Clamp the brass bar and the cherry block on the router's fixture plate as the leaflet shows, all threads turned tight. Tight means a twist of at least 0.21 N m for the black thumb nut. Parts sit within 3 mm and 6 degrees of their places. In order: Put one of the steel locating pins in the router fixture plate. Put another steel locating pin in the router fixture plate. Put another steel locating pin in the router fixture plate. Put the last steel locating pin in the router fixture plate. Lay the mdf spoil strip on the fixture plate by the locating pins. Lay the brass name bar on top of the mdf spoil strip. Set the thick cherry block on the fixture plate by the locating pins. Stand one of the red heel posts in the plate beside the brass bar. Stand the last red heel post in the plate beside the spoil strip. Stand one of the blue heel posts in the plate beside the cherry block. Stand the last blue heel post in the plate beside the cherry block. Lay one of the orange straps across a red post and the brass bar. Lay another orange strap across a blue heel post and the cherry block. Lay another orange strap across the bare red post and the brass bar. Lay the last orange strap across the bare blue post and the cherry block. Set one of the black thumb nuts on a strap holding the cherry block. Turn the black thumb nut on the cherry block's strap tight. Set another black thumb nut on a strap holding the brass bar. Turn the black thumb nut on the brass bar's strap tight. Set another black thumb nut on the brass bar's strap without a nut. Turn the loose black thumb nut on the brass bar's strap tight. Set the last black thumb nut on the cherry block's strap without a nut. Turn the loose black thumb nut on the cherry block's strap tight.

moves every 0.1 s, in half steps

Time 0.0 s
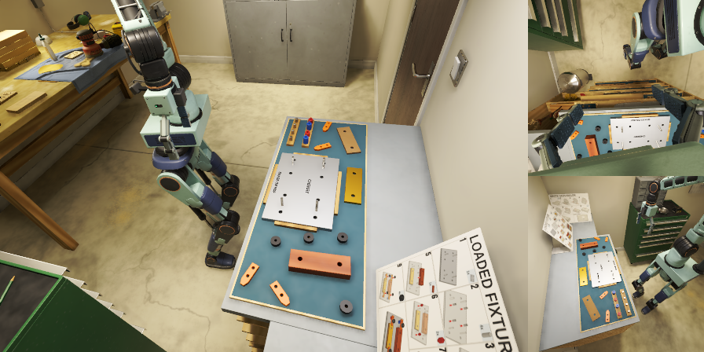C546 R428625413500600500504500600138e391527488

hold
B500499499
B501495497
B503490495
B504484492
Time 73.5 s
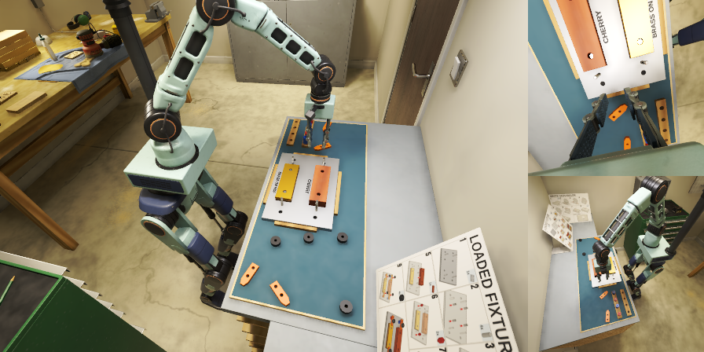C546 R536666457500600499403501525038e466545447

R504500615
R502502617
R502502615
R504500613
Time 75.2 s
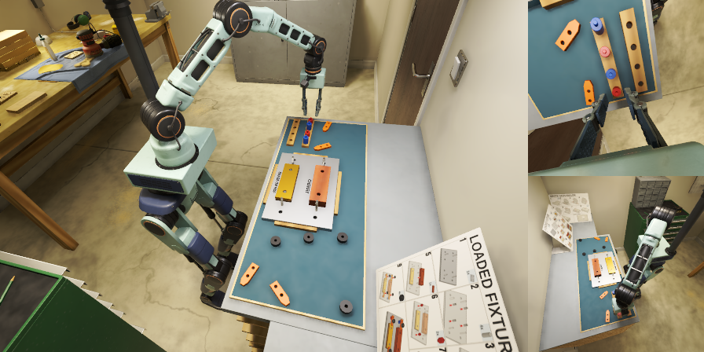C546 R538672515501600500403501525038e472563474

R501520504
R501532504
R500540502
R500536500
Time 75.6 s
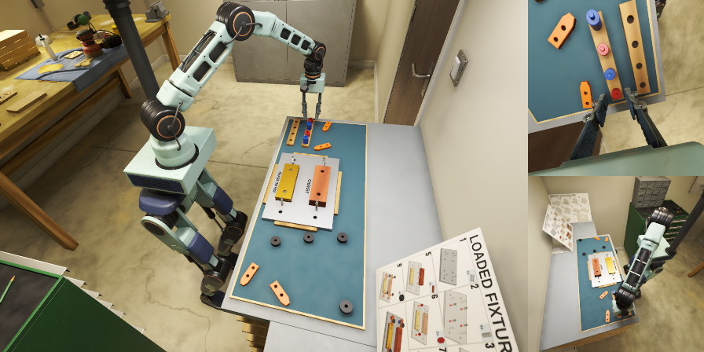C546 R539678516501600500403501525038e474566475

R500528500500500500475
R500516500
R500504500
hold
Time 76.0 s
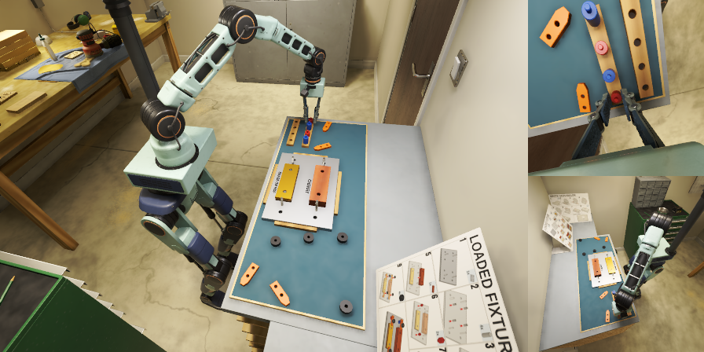C546 R539682516500600500403500525021e475568476

hold
hold
hold
R500500500500500500490
Re495500507
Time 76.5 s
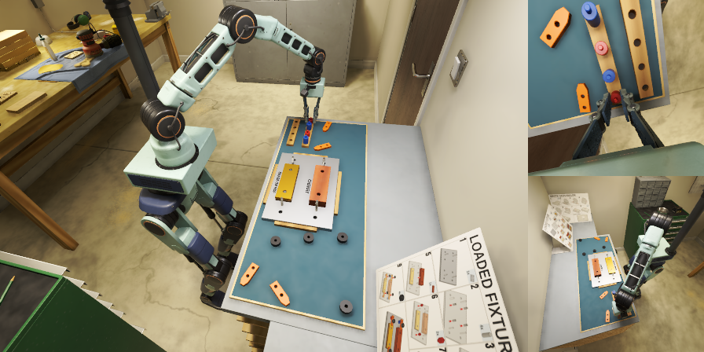C546 R539682516500600500403501525020e475568476

hold
hold
hold
hold
R500478500
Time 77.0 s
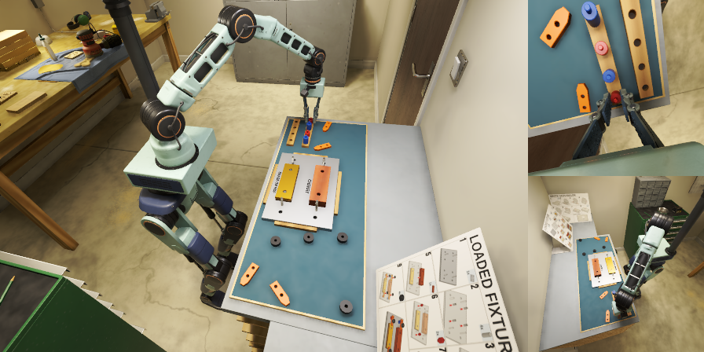C546 R539682516500600500403500525020e474568477

R500454498
R496432491
R492426477
R480444443
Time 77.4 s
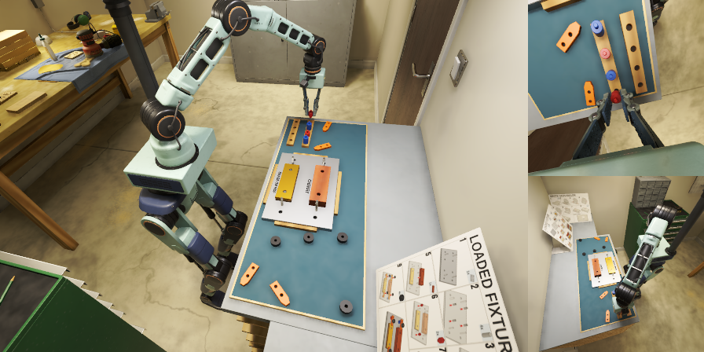C546 R538669513501600500403501525020e470560473

R466472411
R461490397
R461496393
R458500392
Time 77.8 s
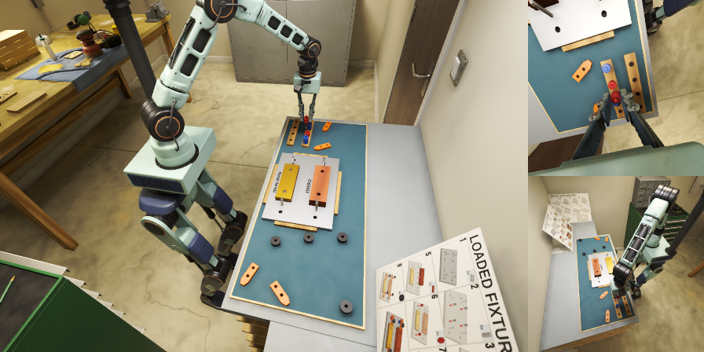C546 R530666492501600500403501525020e463547461

R458500392
R461502393e468466457
R460506391
R462522399
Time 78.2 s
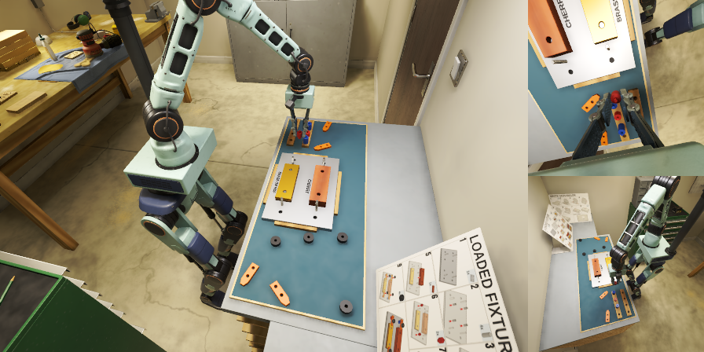C546 R520666469501600500403501525020e457540450

R466538409
R477548441
R489548472
R496532489
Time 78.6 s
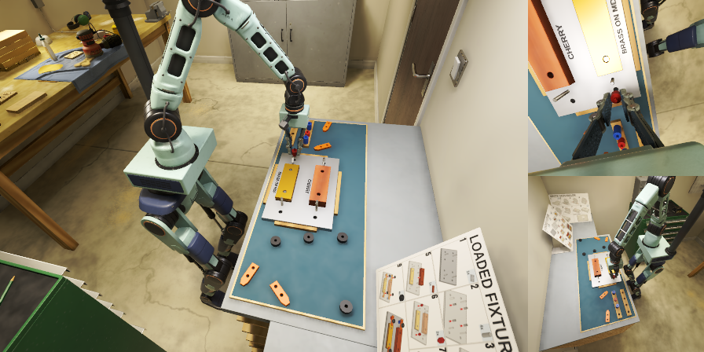C546 R515676455500600500403500525020e459540445

R500510498
hold
hold
hold
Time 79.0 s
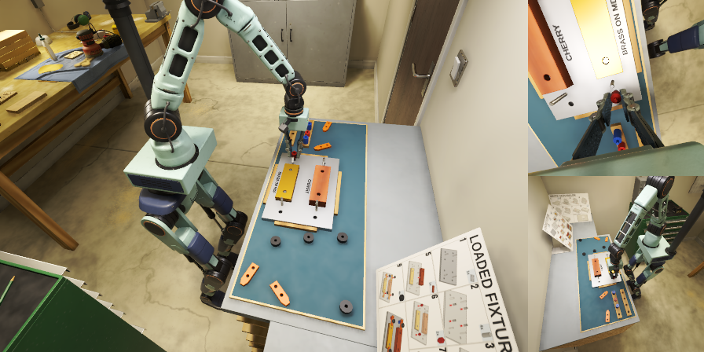C546 R515678455500600500403500525020e460540446

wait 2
R500502500
R500506500
R500508500
R500510500
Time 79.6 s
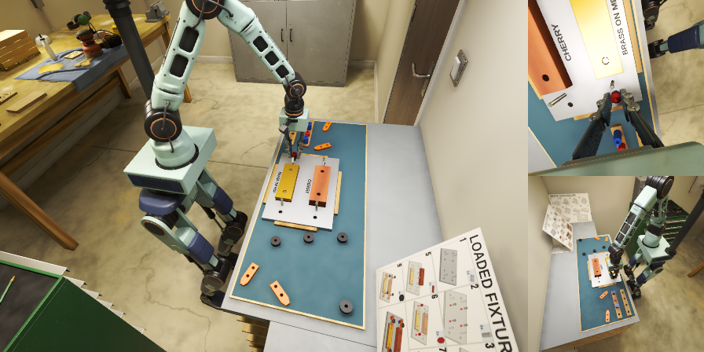C546 R515679455500600500403500525020e461541446

R500512500
R500512500
R500512500
R500510500
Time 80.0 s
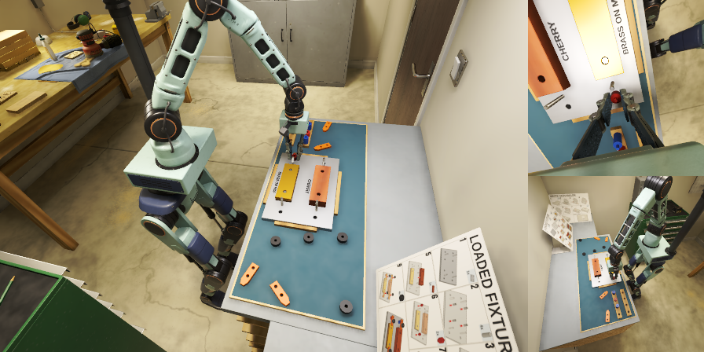C546 R515681455500600500403500525020e462542446

hold
hold
R500500500500500500513
hold
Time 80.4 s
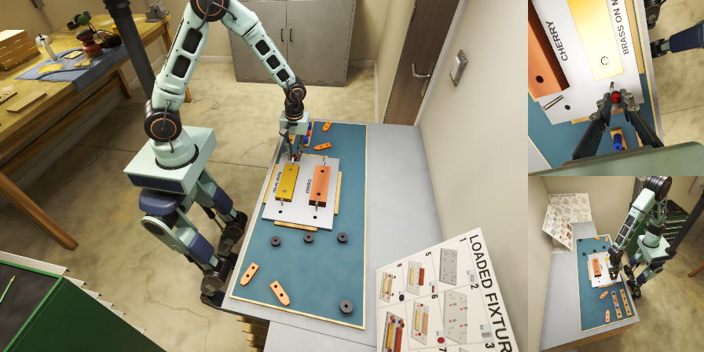C546 R515682455500600500403500525021e463542446

hold
hold
hold
hold
R500472500
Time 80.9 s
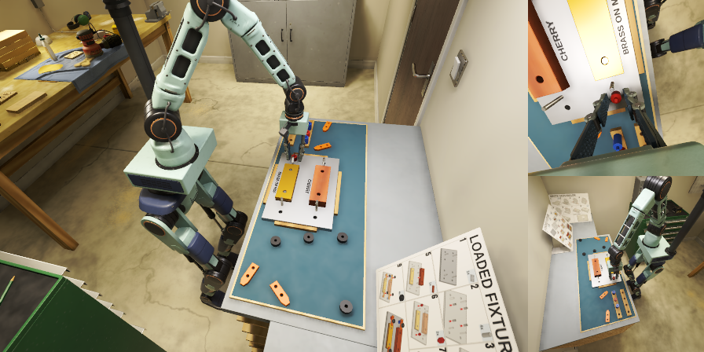C546 R515682455500600500403500525033e463542446

R503446506500500500504
R513436530
R527448560
R540468586500500500500
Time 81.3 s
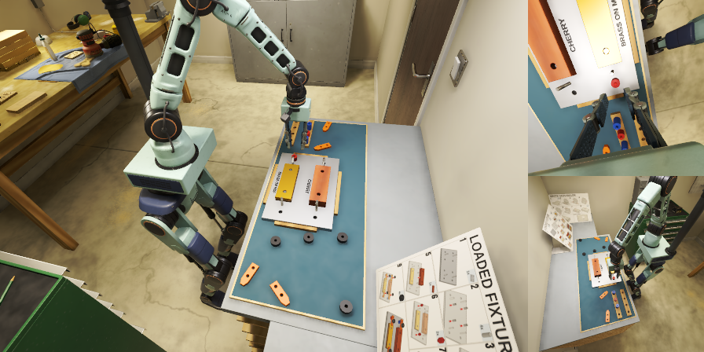C546 R518670461501600500403501525037e457539447

R547486603e523528551
R550498609e531538558
R547506607
R537518581
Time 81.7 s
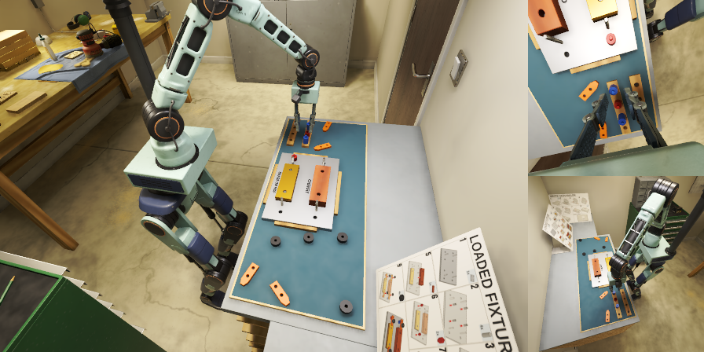C546 R528668484500600499403500525037e463547458

R527528558
R513522530
hold
hold
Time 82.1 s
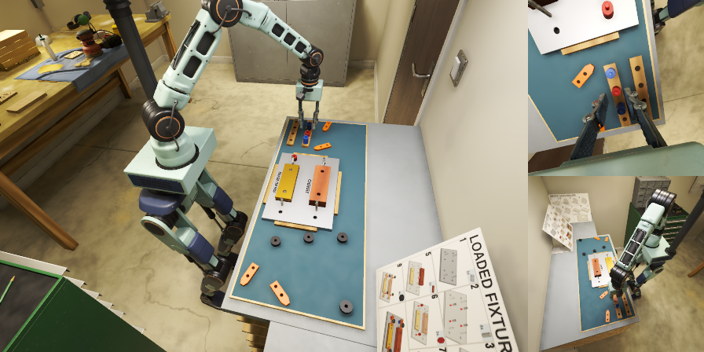C546 R532672492500600500403500525037e467552463

hold
hold
hold
hold
R502510502
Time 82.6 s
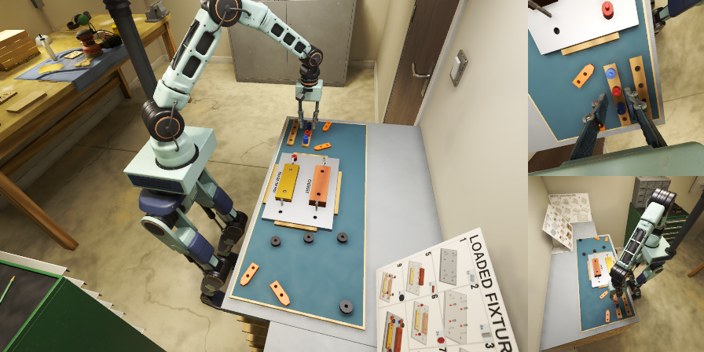C546 R532672492501600500403501525037e467552463

R503522504
R501534504
R500538502
R498536500
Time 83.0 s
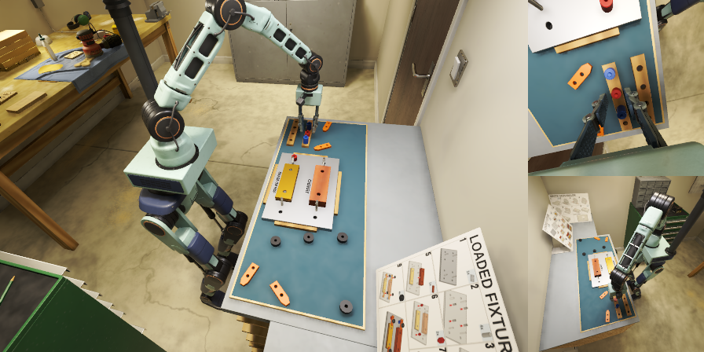C546 R532678493500600500403500525037e470555464

R500528500500500500475
R500516498
hold
hold
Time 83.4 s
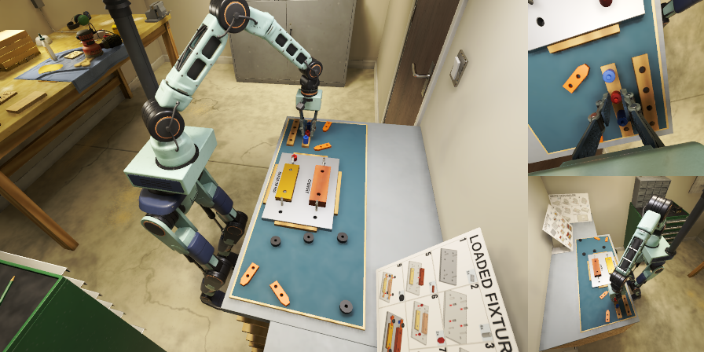C546 R532682492500600500403500525021e471557465

hold
hold
hold
hold
R500478502
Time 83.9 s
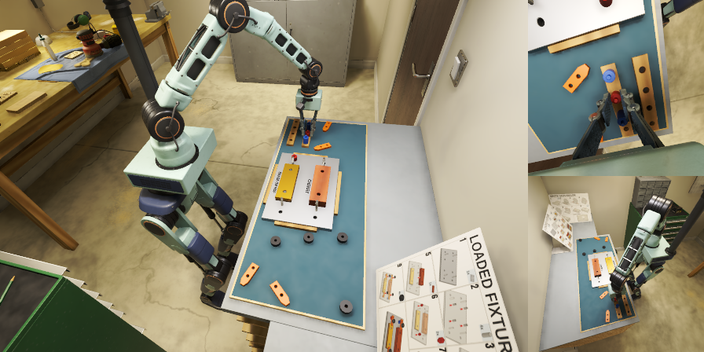C546 R532682492500600500403500525020e471556465

R500454500
R500428498
R496412489
R487410462
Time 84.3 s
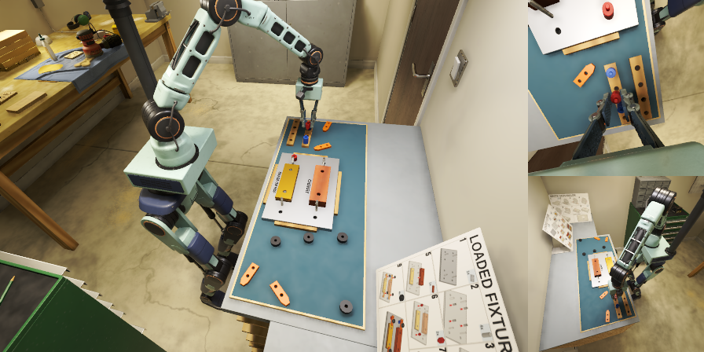C546 R532668492501600500403501525020e466550461

R478424431
R471458404e455454455
R464486391
R462498389
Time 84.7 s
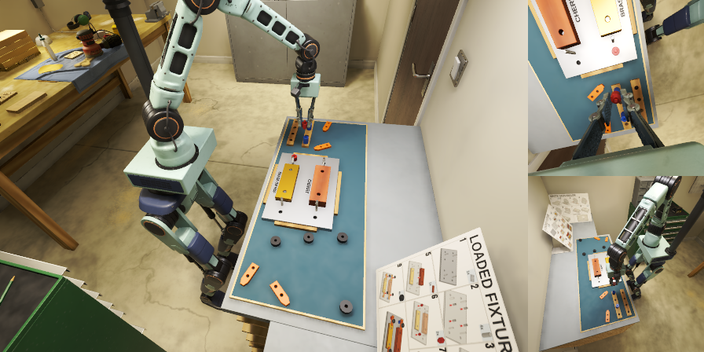C546 R526658472501600500403501525020e456539451

R464500387
R464500387
R463500385
R461500385
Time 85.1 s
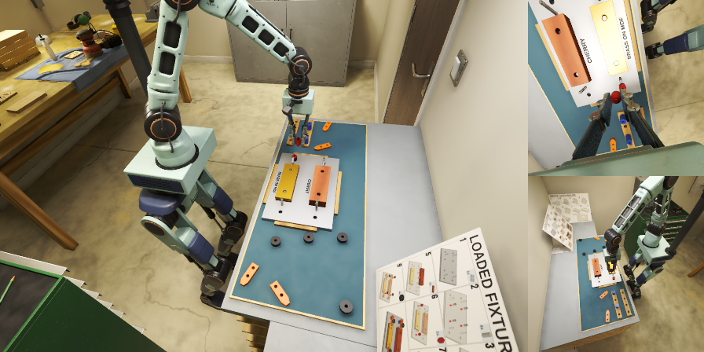C546 R517658447501600500403501525020e449534440

R464500387
R461500385
R461500385
R464500387
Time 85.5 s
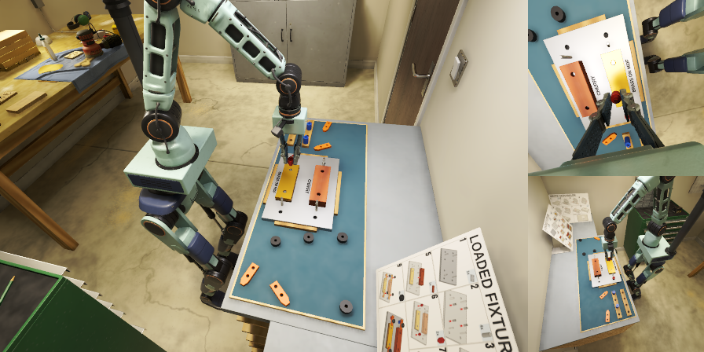C546 R508658422501600501403501525020e443531432

R463500385
R463502383
R465510393e504502479
R474548423
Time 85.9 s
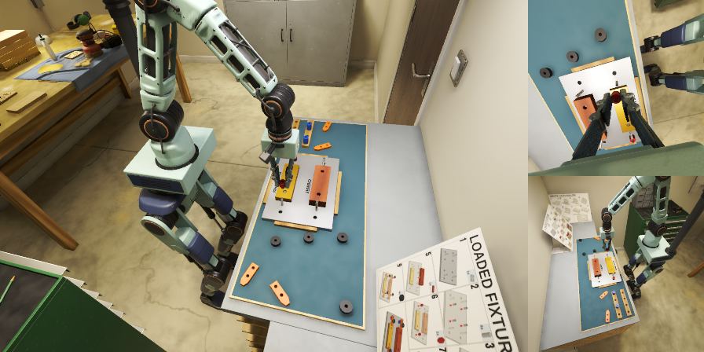C546 R500659397501600501403500525020e442531425

R487586462
R495590485
R497572496
R498536500
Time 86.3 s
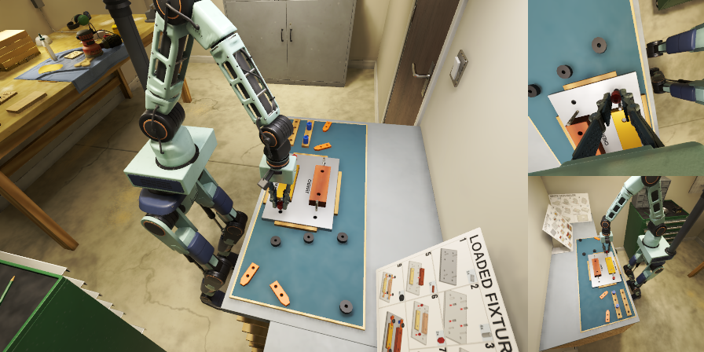C546 R498676392500600500403500525020e454537421

R498512502
hold
hold
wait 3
R502502500
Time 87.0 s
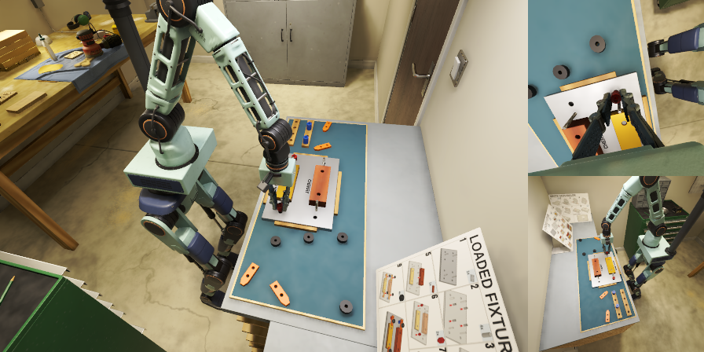C546 R498678392500600500403500525020e455537420

R502506500
R502510500
R500512500
R500512500
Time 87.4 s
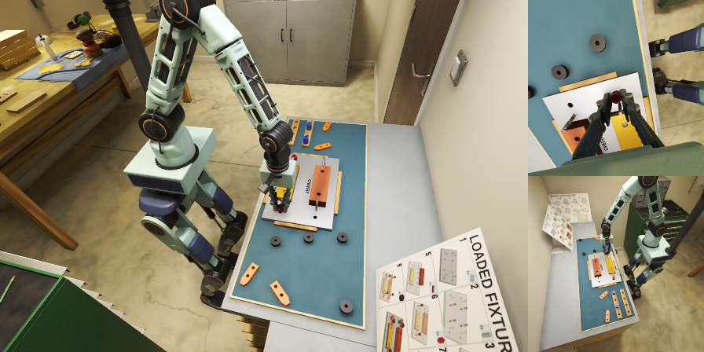C546 R498679392500600500403500525020e457538420

R500510500
R502510500
R502510500
hold
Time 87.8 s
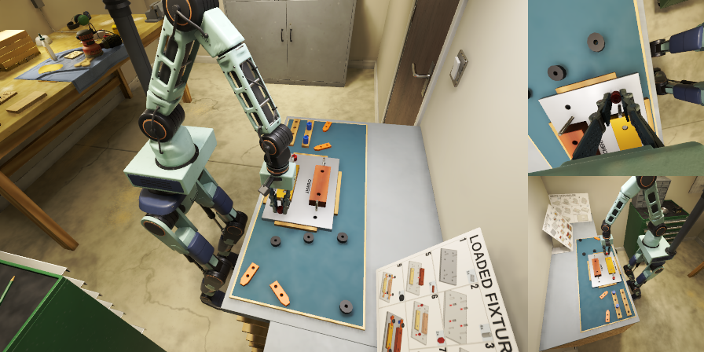C546 R498682392500600500403500525020e458539419

R502502500
hold
hold
R502500500500500500513
hold
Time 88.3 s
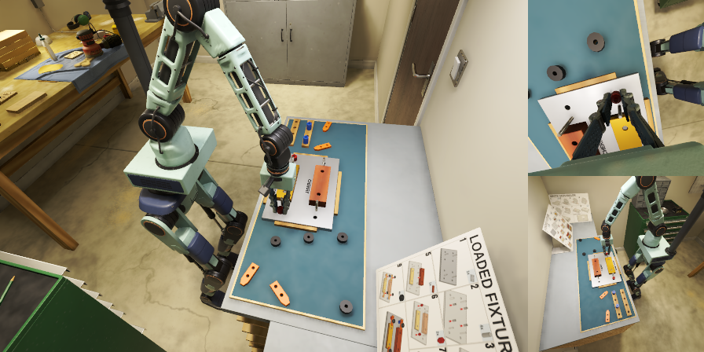C546 R498682392500600500403500525023e459539419

hold
hold
R498500500
hold
hold
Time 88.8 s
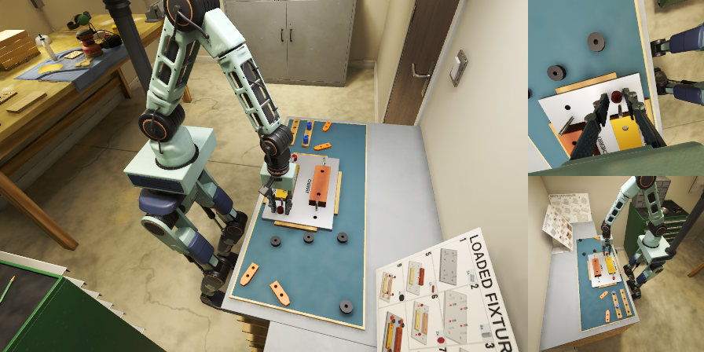C546 R498682392500600500403500525034e459539419

R500472500
R503446504500500500504
R509434529
R520440557
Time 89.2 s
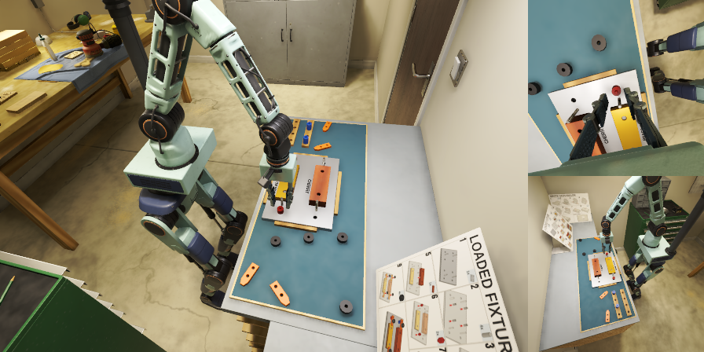C546 R499672394500600500403500525038e452535422

R529458586
R535482604
R541494615
R541498615e514506544
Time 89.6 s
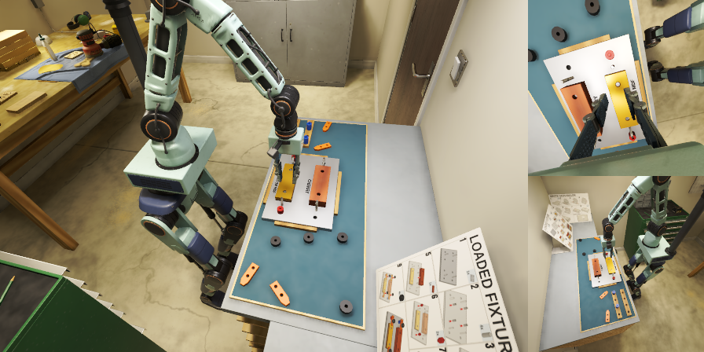C546 R507666415500600499403500525038e449533431

R539500615e516508546
R539502617e518512544
R539502615e520514543
R538500613
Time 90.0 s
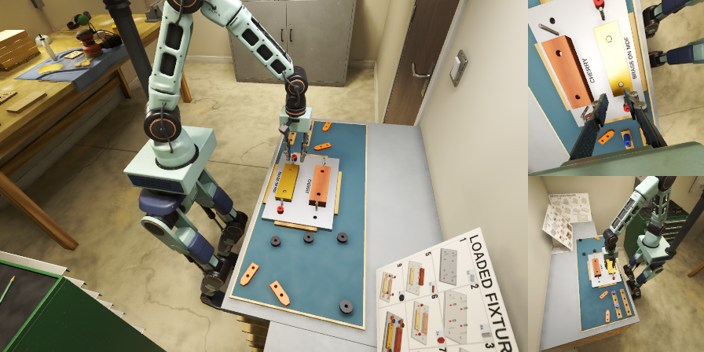C546 R516667441500600499403500525038e453536441

R538500613
R538502613
R539502615
R538504611
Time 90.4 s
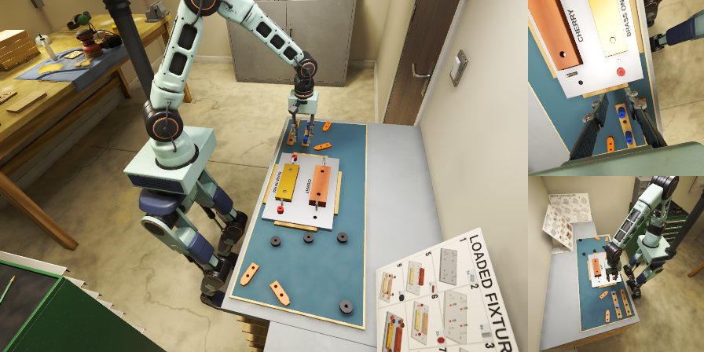C546 R524666466500600499403500525038e459541452

R530512588
R521520561
R510514531
R504504509502500498500
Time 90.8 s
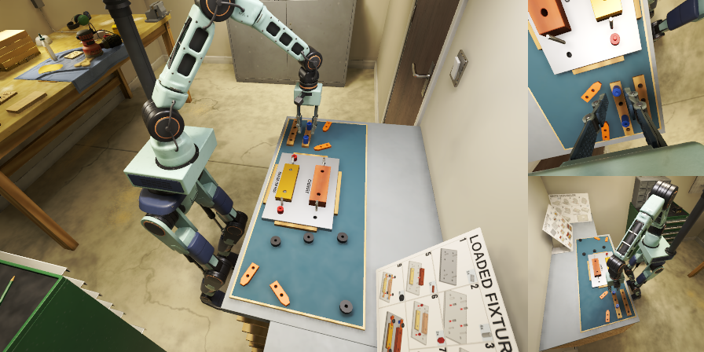C546 R529669480500600499403500525038e464547459

hold
R500500498
hold
hold
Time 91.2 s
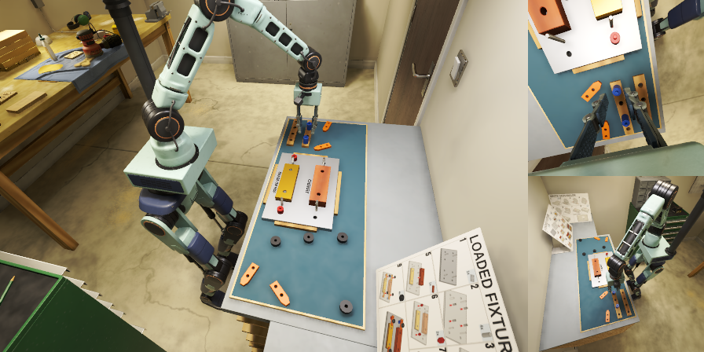C546 R529669480501600500403501525038e463547458

hold
R498510502
R499522504
R498534502
